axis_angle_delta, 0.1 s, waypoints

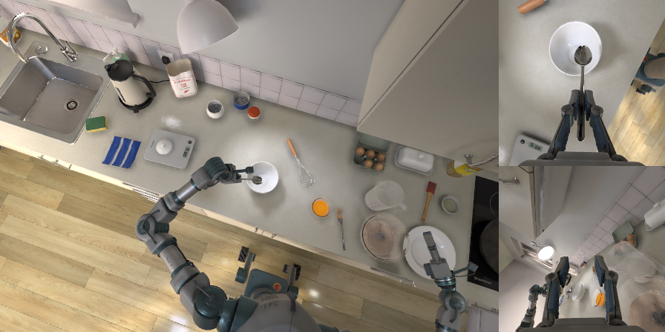R 470 -428 1167, 85 53 7, 34 -44 -83, 44. L 489 303 1058, 20 -27 -94, -93 -35 -9, 9. Base. Camera 194 171 2196, 30 9 -95, 31 -95 1

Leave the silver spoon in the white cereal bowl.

right position: 0.0 0.0 0.0; rotation: 0.32 0.46 0.83 0.6
left position: 0.2 3.2 -0.2; rotation: -0.02 0.68 0.73 5.4; gripper: 0.0
base: 0.0 -0.1 0.0
